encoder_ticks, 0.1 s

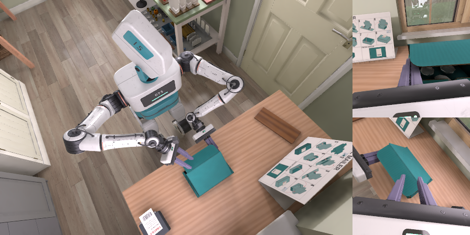R joints 134 36 -122 117 87 -41 36, 519 -56 984, 55 37 -75, 71 -69 17, 37. L joints 96 25 -127 124 0 -96 127, 555 113 887, 98 3 -20, 4 -100 5, 2. Torso joints 260. Base. Camera 682 -133 1954, -39 14 -91, 53 84 -9
3568,2462,658,3383,3039,1581,2456,37,3136,2329,599,3459,2053,958,3494,2,260,0,0,2048

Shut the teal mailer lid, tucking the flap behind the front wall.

3520,2429,703,3294,3174,1564,2241,63,3135,2329,597,3458,2048,957,3497,0,260,0,0,2048
